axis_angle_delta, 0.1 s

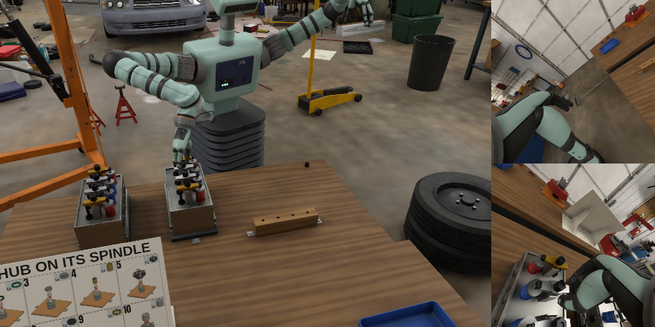R 496 -443 208, 0 0 -100, 59 -80 0, 15, tips 13 20 104, 13 59 105, 5 37 62. L 458 316 536, 0 0 -100, -100 0 0, 81, tips 13 10 103, 18 -89 104, 3 -90 105. Base. Camera 1423 -842 834, -70 48 -53, 57 82 -1

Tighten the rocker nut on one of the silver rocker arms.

right position: 0.4 -0.2 -0.8; rotation: 0.04 -0.11 0.99 3.2; gripper: 1.5; thumb: -0.1 0.0 0.0; index: -0.1 0.0 0.0; middle: 0.0 0.0 0.0
base: 0.0 0.0 0.0
